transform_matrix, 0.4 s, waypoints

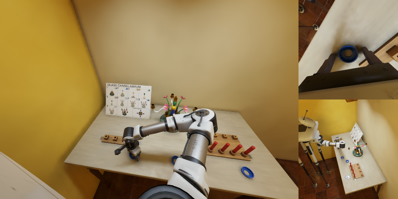R 486 240 794, -1 0 -100, 36 93 0, 85. Base. Camera 250 32 1486, 73 29 -62, 37 -93 0
matrix: -0.931 0.365 -0.010 0.486 0.365 0.931 0.004 0.240 0.011 0.000 -1.000 0.794; gripper: 0.085
base: 0.000 0.000 0.000

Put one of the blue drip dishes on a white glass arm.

matrix: -0.931 0.365 -0.010 0.487 0.365 0.931 0.004 0.240 0.011 0.000 -1.000 0.794; gripper: 0.025
